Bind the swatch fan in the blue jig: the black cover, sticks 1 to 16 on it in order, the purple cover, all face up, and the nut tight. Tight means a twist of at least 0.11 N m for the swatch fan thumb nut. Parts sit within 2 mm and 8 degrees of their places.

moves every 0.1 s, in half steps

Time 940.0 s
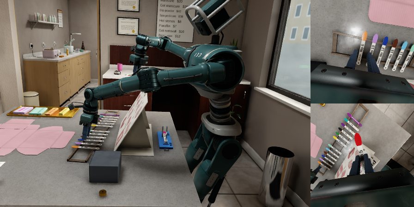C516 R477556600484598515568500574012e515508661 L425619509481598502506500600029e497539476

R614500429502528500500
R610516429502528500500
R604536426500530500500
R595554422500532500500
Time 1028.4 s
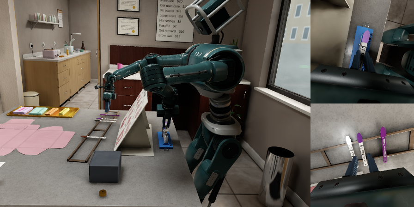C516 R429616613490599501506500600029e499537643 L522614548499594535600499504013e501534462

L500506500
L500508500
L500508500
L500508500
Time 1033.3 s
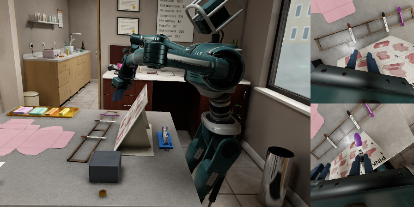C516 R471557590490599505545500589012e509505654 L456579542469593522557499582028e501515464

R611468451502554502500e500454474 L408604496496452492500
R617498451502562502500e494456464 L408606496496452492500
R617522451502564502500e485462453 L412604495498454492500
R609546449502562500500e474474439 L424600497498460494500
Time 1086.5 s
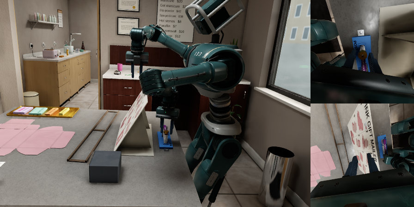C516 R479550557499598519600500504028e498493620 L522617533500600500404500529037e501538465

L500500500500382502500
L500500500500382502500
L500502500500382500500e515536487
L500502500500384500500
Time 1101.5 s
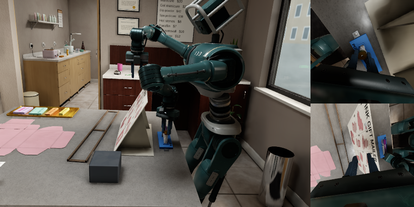C516 R479550557499598519600500504028e498493620 L522617533500600500427500568023e499533467

L500500500500612500500
L500500500500612500500e489460525
L500500500500612498500
L500500500500612498500
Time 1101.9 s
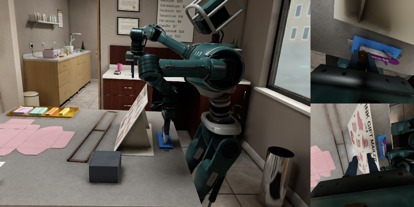C516 R479550557499598519600500504028e498493620 L522617533500600500499500600023e498525472

L500500500500612500500
L500500500500612500500e496460530
L500500500498614500500
L500500500498614500500
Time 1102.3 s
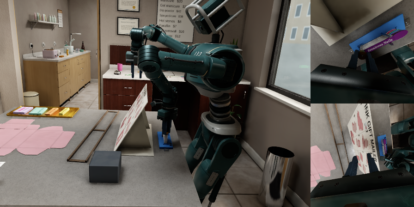C516 R479550557499598519600500504028e498493620 L522617533500600501572500570023e497518478

L502500500498606498500
L502500500498568498500
L500500500500530500500
hold
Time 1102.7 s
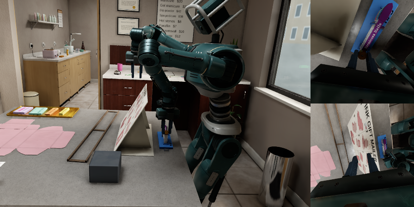C516 R479550557499598519600500504028e498493620 L522617533500600500596500527025e497513482

hold
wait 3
L500500500500502500521
hold
hold
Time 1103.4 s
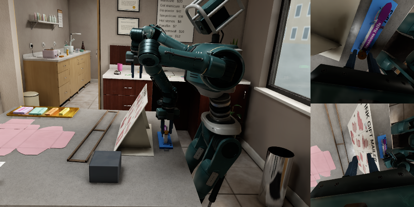C516 R479550557499598519600500504028e498493620 L522617533500600501597500526036e497513481

hold
hold
hold
L500496500
L500488500
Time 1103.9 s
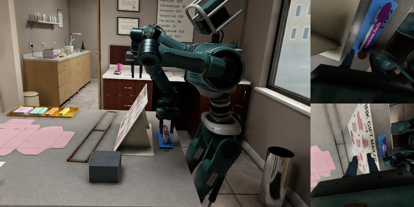C516 R479550557499598519600500504028e498493620 L522617533500600500597500526046e497513481

L500474500
L500456500
L500442500
L502432500e521440489
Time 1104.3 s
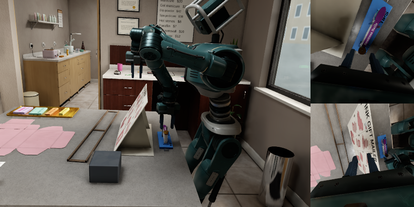C516 R479550557499598519600500504028e498493620 L522609533500600501597500526046e499506479

L502428500
L500428500
L500434500
L500450500
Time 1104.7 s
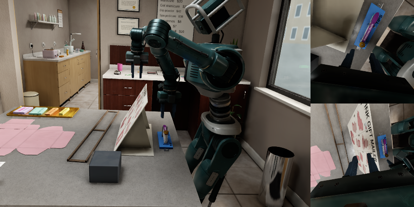C516 R479550557499598519600500504028e498493620 L522594533500600501597500526046e504495474

L502470500
L500488500
hold
hold
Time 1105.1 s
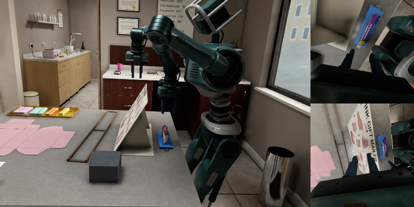C516 R479550557499598519600500504028e498493620 L522590533500600501597500526046e506492473

L500500500
hold
hold
hold
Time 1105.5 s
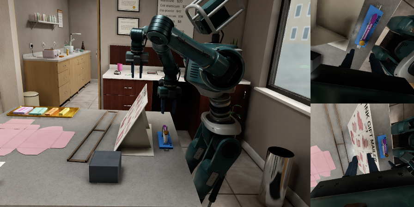C516 R479550557499598519600500504028e498493620 L522590533500600501597500526046e506492473

hold
hold
hold
hold
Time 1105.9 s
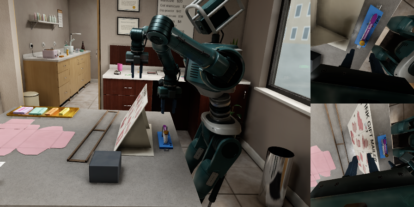C516 R479550557499598519600500504028e498493620 L522590533500600501597500526046e506492473

done
